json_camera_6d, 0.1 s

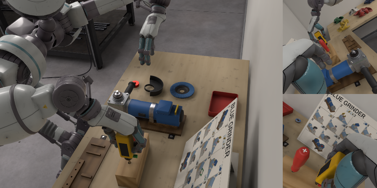R -47 157 822, 10 74 67, 97 9 -24, 35, tips 22 30 153, 34 86 154, 9 86 154. L 31 -159 1099, 2 87 49, 28 -48 83, 86, tips 21 -5 153, 34 -111 155, 9 -111 154. Base. Camera 817, -9 -76 -65
{"right": {"position": [-0.047, 0.157, 0.822], "rotation": [0.237, -0.667, 0.706, 0.967, 0.090, -0.239], "gripper": 0.035, "thumb": [0.022, 0.030, 0.153], "index": [0.034, 0.086, 0.154], "middle": [0.009, 0.086, 0.154]}, "left": {"position": [0.031, -0.159, 1.099], "rotation": [-0.961, -0.115, 0.252, 0.276, -0.479, 0.833], "gripper": 0.086, "thumb": [0.021, -0.005, 0.153], "index": [0.034, -0.111, 0.155], "middle": [0.009, -0.111, 0.154]}, "base": [0.000, 0.000, 0.000]}

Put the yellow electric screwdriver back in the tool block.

{"right": {"position": [-0.047, 0.160, 0.825], "rotation": [0.236, -0.667, 0.707, 0.967, 0.089, -0.239], "gripper": 0.020, "thumb": [0.026, 0.075, 0.135], "index": [0.031, 0.062, 0.147], "middle": [0.007, 0.064, 0.144]}, "left": {"position": [0.031, -0.159, 1.099], "rotation": [-0.961, -0.115, 0.253, 0.277, -0.479, 0.833], "gripper": 0.086, "thumb": [0.021, -0.005, 0.153], "index": [0.034, -0.112, 0.155], "middle": [0.009, -0.112, 0.155]}, "base": [0.000, 0.000, 0.000]}
